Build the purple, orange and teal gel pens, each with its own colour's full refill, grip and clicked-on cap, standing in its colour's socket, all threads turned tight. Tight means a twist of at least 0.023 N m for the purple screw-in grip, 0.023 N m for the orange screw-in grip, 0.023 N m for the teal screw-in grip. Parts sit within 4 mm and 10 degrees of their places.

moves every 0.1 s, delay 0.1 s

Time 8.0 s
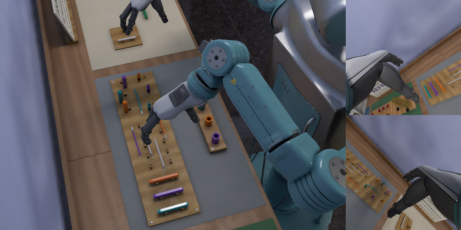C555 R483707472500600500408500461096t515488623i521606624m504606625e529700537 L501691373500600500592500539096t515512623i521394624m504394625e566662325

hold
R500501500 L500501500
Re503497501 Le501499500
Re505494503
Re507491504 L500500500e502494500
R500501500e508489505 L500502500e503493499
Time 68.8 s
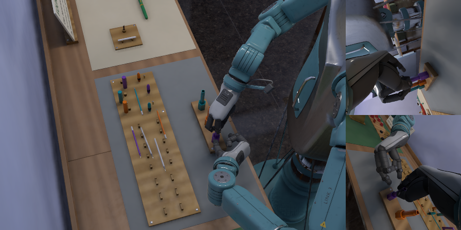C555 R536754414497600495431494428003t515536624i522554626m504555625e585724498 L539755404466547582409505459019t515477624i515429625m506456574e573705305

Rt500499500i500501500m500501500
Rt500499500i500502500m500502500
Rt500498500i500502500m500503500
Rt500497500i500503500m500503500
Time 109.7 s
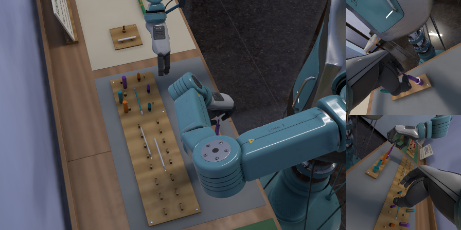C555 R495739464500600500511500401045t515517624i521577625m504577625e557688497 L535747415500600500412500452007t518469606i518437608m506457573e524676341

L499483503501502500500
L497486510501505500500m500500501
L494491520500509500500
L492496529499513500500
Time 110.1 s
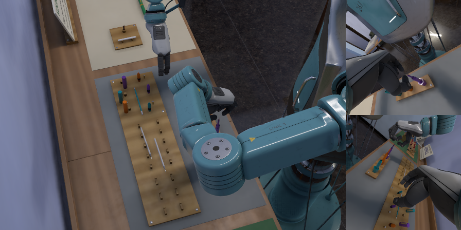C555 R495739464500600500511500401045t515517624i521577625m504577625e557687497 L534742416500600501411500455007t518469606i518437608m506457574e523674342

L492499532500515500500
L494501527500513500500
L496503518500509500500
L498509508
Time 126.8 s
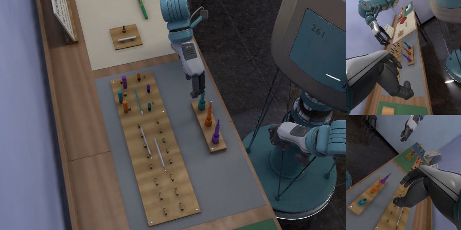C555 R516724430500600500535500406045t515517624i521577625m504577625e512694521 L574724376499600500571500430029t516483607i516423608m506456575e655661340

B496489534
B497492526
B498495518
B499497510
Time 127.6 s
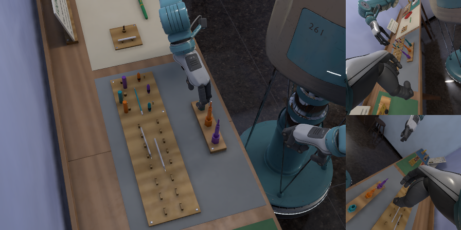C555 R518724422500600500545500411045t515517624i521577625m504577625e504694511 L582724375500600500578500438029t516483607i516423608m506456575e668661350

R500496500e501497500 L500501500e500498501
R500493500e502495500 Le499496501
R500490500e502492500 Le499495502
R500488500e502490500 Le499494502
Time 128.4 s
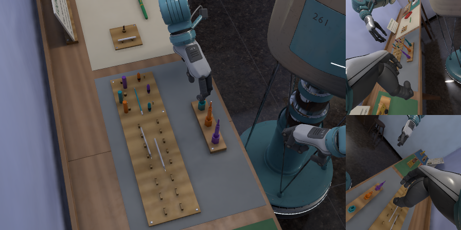C555 R518715422500600500545500411045t515517624i521577625m504577625e505687511 L582724375500600500578500438029t516483607i516423608m506456575e667657351

R500480500e503481500 Le497490504
R500479500e503480500 Le497489504
R500479500e503480500 Le497490504
R500478500e502480499 Le497490504
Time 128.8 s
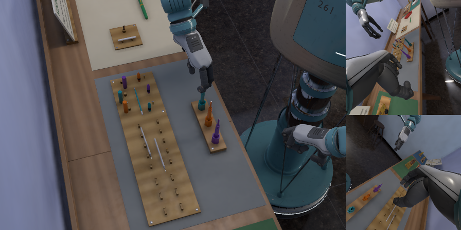C555 R518706422500600500545500411045t515517624i521577625m504577625e506679511 L582724375500600500578500438029t516483607i516423608m506456575e666653353

R500479500e502480499 Le497490504
R500480500e502480500 Le497491504
R500481500e502481500 Le497491504
R500483500e502483500 Le497492504
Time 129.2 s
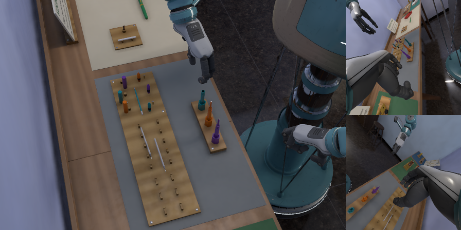C555 R518697422500600500545500411045t515517624i521577625m504577625e507670510 L582725375500600500578500438029t516483607i516423608m506456575e664649354

R500485500e502486500 L500499500e498493503
R500487499e502488499 Le498494503
R500490499e501491499
R500493500e501493500 Le499496502
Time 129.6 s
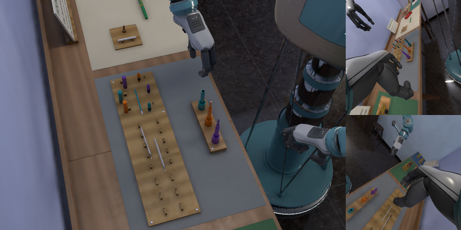C555 R518691422500600500545500411045t515517624i521577625m504577625e508664510 L582724375500600500578500438029t516483607i516423608m506456575e663646356

R500495500
R500497500
hold
hold
hold
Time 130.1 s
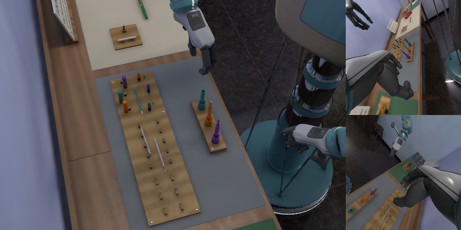C555 R518690422500600500545500411045t515517624i521577625m504577625e508662510 L582724375500600500578500438029t516483607i516423608m506456575e663645357

R494508507500508500500t500504500i500497500m500497500
R487518515500518500500t500506500i500495500m500495500
R480528524500527500500i500495500m500495500
R475535530500534500500t500501500i500499500m500499500
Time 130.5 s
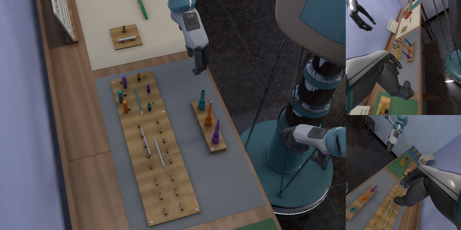C555 R515695426500600500529500404038t515520624i521574625m504574625e509662516 L582724375500600500578500438029t516483607i516423608m506456575e663645357

R472539533500538500500t501505499i500497499m500499499
R472540534500539500500t500501500i500498500m500498500
R472541534500540501500t500502500m500498500
R471541535500541501500t500505499i500496500m500498500
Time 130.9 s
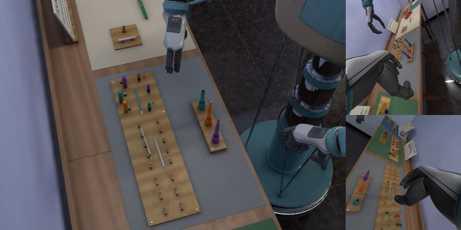C555 R503711440501600500474500403032t515524624i521571625m504571625e513659534 L582724375500600500578500438029t516483607i516423608m506456575e663645357

R470541535500541500500t500499500i500500501e519517516
R470541534500541500500t500499500i500501500e522526510
R470542535500542500500i500502500
R470542535501542501500
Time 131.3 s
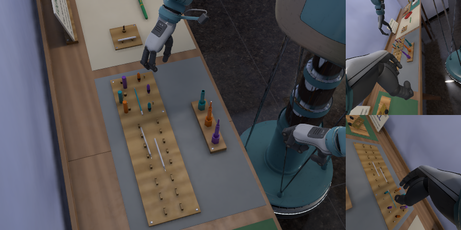C555 R491729455501600500424500435031t515524624i521570626m504570625e520665542 L582724375500600500578500438029t516483607i516423608m506456575e663645357

R470543535501541501500
R471542534501541500500
R474541532500538500500
R478538527500532500500
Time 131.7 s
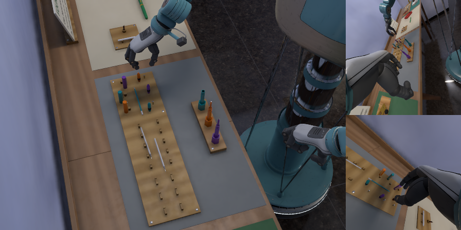C555 R478746470500600500401500488032t515524624i521571625m504570625e530678539 L582724375500600500578500438029t516483607i516423608m506456575e663645357

R487532517501521500500
R495524506501510500500
R499514500
hold
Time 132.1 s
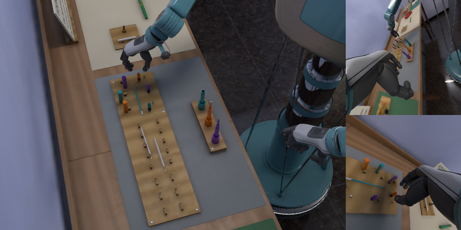C555 R473758476500600500401500514032t515524624i521571625m504570625e535687532 L582724375500600500578500438029t516483607i516423608m506456575e663645357

hold
R501500500
R501501500t500502500i500498500m500498500
R500506500t500504500i500495500m500496500e499500498
R500512500e500502495
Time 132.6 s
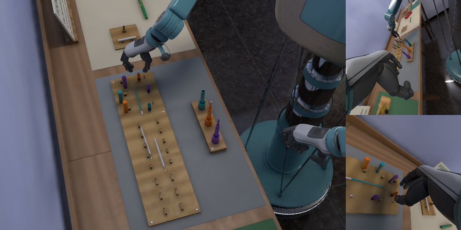C555 R473759476500600500401500514030t515524624i521570625m504569625e536687531 L582724375500600500578500438029t516483607i516423608m506456575e663645357

R500515500t500504500i500495500m500496500e502504494
R500515500t500503500i500495500m500496500e503505494
R500511500t500503500i500495500m500496500e502504495
R501508500500501500500t500503500i500495500m500496500e501502496
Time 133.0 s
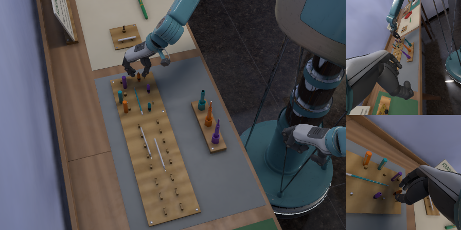C555 R473765476500600500401500514020t515529624i521563625m504564625e536689529 L582724375500600500578500438029t516483607i516423608m506456575e663645357

Rt500503500i500495500m500496500
Rt500503500i500495500m500496500
Rt500504500i500495500m500496500
Rt500504500i500495500m500496500
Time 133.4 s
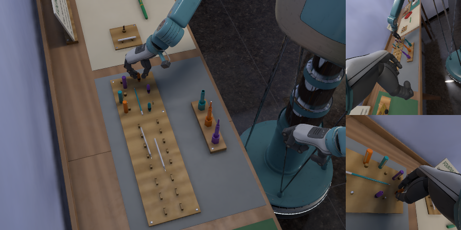C555 R473767476500600500401500514011t515532624i521558626m504560625e536689528 L582724375500600500578500438029t516483607i516423608m506456575e663645357

Rt500504500i500494500m500496500
Rt500504500i500495500m500496500
Rt500504500m500496500
Rt500501500m500500499
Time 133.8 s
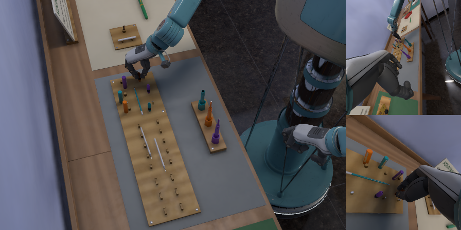C555 R473767476500600500401500515004t515535625i521552626m504556625e536689528 L582724375500600500578500438029t516483607i516423608m506456575e663645357

Rt500505498i500496498m500499499
Rt500509497i499494498m500498499
R500499500t501511496i499494497
R500488500t501509497m500496498
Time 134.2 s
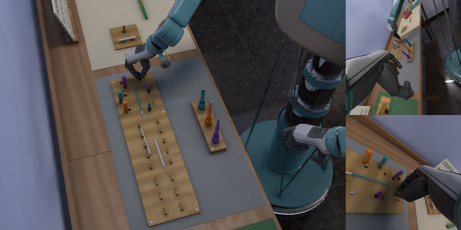C555 R473767476500600500401500515000t516538624i521549625m504556625e536689528 L582724375500600500578500438029t516483607i516423608m506456575e663645357

R500477500500499500500i500494498m501494498
R501470499500498500500t500506498i500498499m501493496
R504468496500495500500t500507498i500497499m501494498
R512471487501484499500i500499499
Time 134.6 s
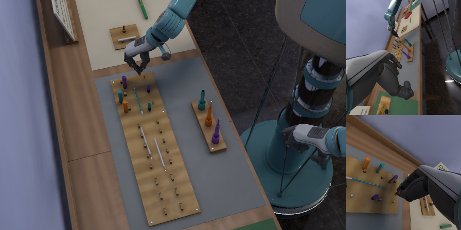C555 R474756476500600500401500512000t517540623i521544623m504556626e535687532 L582724375500600500578500438029t516483607i516423608m506456575e663645357

R520476479502473499500
R527480471503463499500
R532482466504456498500e480476509
R535483464504453498500e477475504
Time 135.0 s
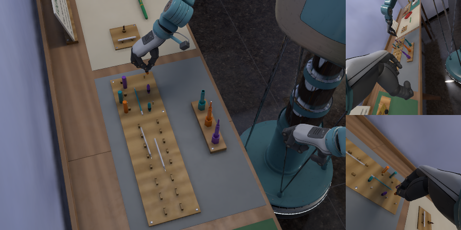C555 R483747466500600504405501469000t517540623i521544623m504557626e531680538 L582724375500600500578500438029t516483607i516423608m506456575e663645357

R535482463503453498500e477477498
R535482463503453498500
R534482463504452498500i500499500m500493497
R534482464504452498500
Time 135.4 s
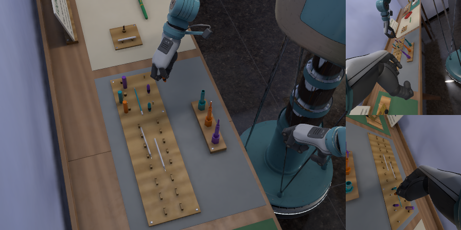C555 R498739451498600509446507416000t517540623i521544623m504557626e522671538 L582724375500600500578500438029t516483607i516423608m506456575e663645356

R535482463503452498500
R535482463503453498500
R534482464504454498500
R533485469503460498500
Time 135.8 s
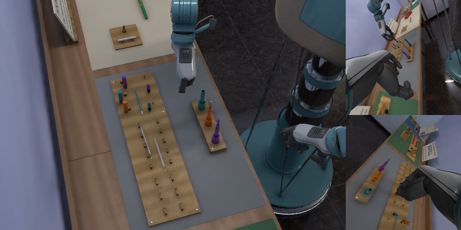C555 R512732436492599512512513402000t517540623i521544623m504557626e515668526 L582724375500600500578500438029t516483607i516423608m506456575e663645356

R532490477502467498500
R530497488502478499500t499505499
R527501496501488499500t499503499i499500500
R524504502500495499500
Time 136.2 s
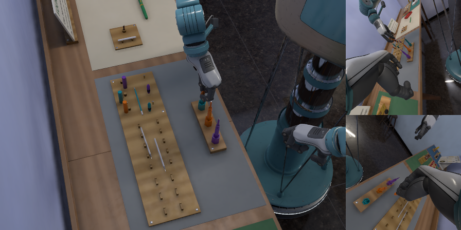C555 R526728428489599512552516416000t517540624i521544623m504557626e513671512 L582724375500600500578500438029t516483607i516423608m506456575e663645356

R520506504m501494497
R513504503i500501501
R504501501500500500500
hold
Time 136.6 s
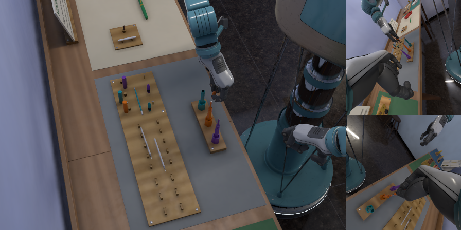C555 R533730429489599511554515417000t516539624i520543623m504557626e514673513 L582724375500600500578500438029t516483607i516423608m506456575e663645356

hold
R500500500
hold
R500502501499500501500
R499505501498500504500
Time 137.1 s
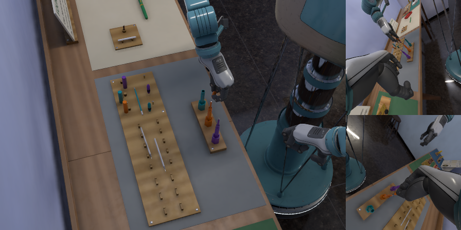C555 R533730429489599511554515417000t516539624i520543623m504557626e514673513 L582724375500600500578500438029t516483607i516423608m506456575e663645356

R499508501498499505500
R500509501
R501510500
R501509499
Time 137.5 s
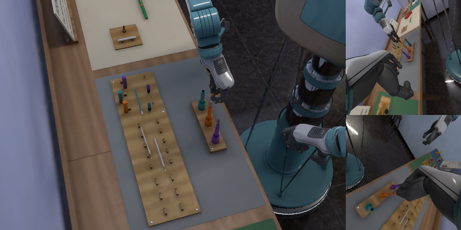C555 R532733429484598509554516418000t516539624i520543623m504557626e515673514 L582724375500600500578500438029t516483607i516423608m506456575e663645356

R501508499
R500506499499500499500
R499505501497500496500
R496505504493500493500
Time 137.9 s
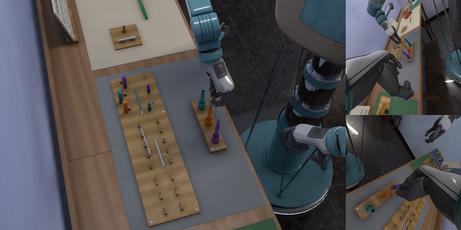C555 R532736429485599508554515417000t516539624i520543623m504557626e516675513 L582724375500600500578500438029t516483607i516423608m506456575e663645356

R495505505493500493500t500506498i501503501
Rt500507498i500501500m500494497
R499502501t500508497i500498499
Rt499506498i500498499
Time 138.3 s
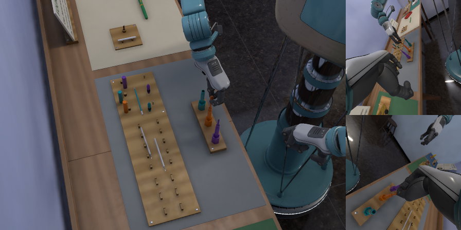C555 R531737430493600501555504417000t517539624i521545624m504556626e516674518 L582724375500600500578500438029t516483607i516423608m506456575e663645357

Rt499504499i500499500m500495498
Ri500501500
hold
Rt499504499
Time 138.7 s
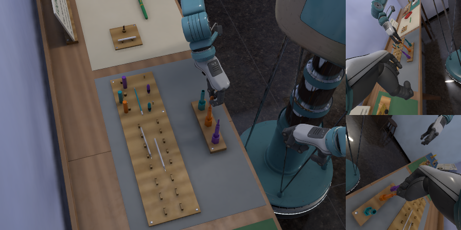C555 R531738430493600501555504417000t517539624i521545624m504556626e516674518 L582724375500600500578500438029t516483607i516423608m506456575e663645356

R499502501499490499500t499504499m501496499
R497505503498473497500t499504499m501496498
R496506502497460496500i500503501
R497506500498453497500
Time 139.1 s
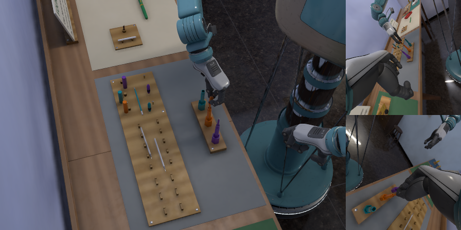C555 R531739431495600498569502428000t516538624i520543623m504556626e516673516 L582724375500600500578500438029t516483607i516423608m506456575e663645356

R498506500499449499500t500506498i500502501
R499506500500448500500t500507498m500495498
R499506499500449500500t500508497i500501500
R499506499501449501500i500499499m500494497e506491447
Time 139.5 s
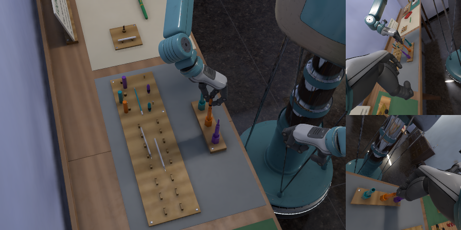C555 R530741431501600495600499491000t516538624i520544623m504556625e516674498 L582724375500600500578500438029t516483607i516423608m506456575e663645356

R498505498500448501500t500508497e507488450
R498504498500448501500
R499503498501458502500t500509497
R500502499502487504500
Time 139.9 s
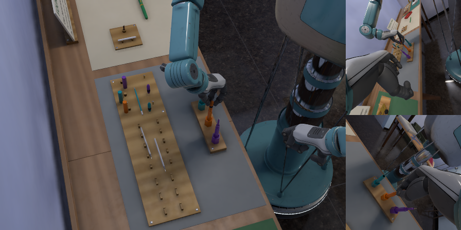C555 R530743430505600497579498561000t517539624i520545623m504555625e519671478 L582724375500600500578500438029t516483607i516423608m506456575e663645357

R501502499503518505500
R501502500502541503500t499508497
R501501501501554501500
R501501500500558500500
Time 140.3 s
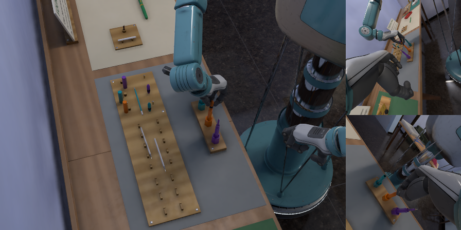C555 R530744430500600500587500550000t517539624i521546624m504556625e519672479 L582724375500600500578500438029t516483607i516423608m506456575e663645357

R501500500500559500500
R501500501500559500500
R501500501500559500500
R501500500499558500500
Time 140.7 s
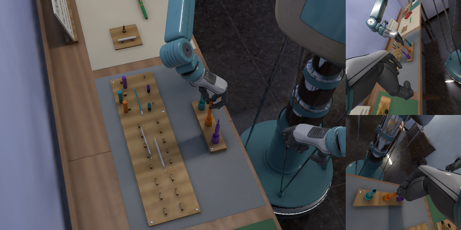C555 R531744431500600500594501466000t517539624i520545623m504556625e516675502 L582724375500600500578500438029t516483607i516423608m506456575e663645357

R502500499499556500500e512506544
R503500498499554499500e530524537
R502500498499554499500e545536530
R500501499500556500500e555540520
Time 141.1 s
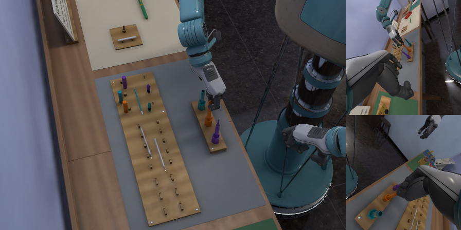C555 R531744430500600500540500408000t517539624i520544623m504556625e522679521 L582724375500600500578500438029t516483607i516423608m506456575e663645357

R499501499500558500500
R499501499500560500500
R499501499501560500500
R500502499502560500500e569528464
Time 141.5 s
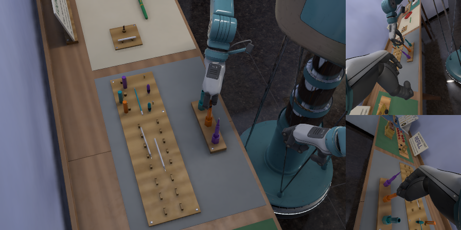C555 R531744429501600499459499409000t517539624i520544623m504556625e547696525 L582724375500600500578500438029t516483607i516423608m506456575e663645357

R501502499502560500500e541516458
R501502499502560500500e511506455
R499500498501560501500e507502449
R498500499501560501500
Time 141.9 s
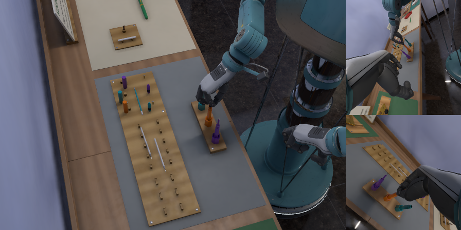C555 R531744429501600499404501473000t517539624i520544623m504556625e565704509 L582724375500600500578500438029t516483607i516423608m506456575e663645357

R501500498501556500500e516496443
R504500498502537499500
R502500499502515500500
Rt499507498i500499500e497499496
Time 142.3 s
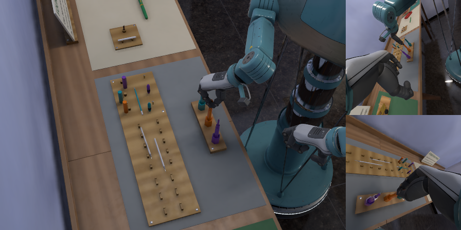C555 R530744429500600499411500545000t517539624i520544623m504556625e570703489 L582724375500600500578500438029t516483607i516423608m506456575e663645357

Rt499505498i500500501m501495498
hold
hold
hold
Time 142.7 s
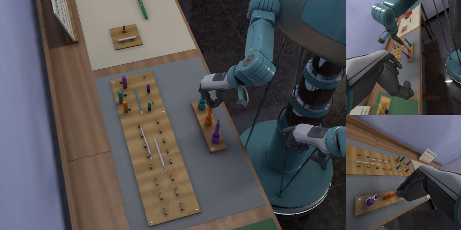C555 R530744429500600500412500548000t517539624i520544623m504556625e570702488 L582724375500600500578500438029t516483607i516423608m506456575e663645357

hold
hold
R500500499
hold
hold
